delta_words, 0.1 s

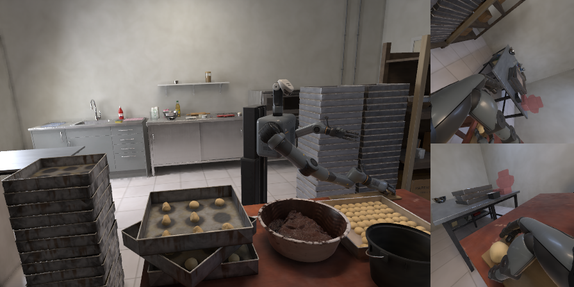R 1023 691 1489, 63 67 38, 57 -8 -81, 68, tips 17 4 124, 27 89 125, 6 89 124, -13 41 67. L 908 376 1728, 43 -2 -90, -84 -37 -40, 96, tips 17 13 122, 29 -106 123, 6 -107 125, -18 -107 121. Base. Camera 722, -1 23 97, 100 4 0

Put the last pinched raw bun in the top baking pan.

R down 2 tipaway 0t500500500m500500500r500500500 L right 1 B500500500
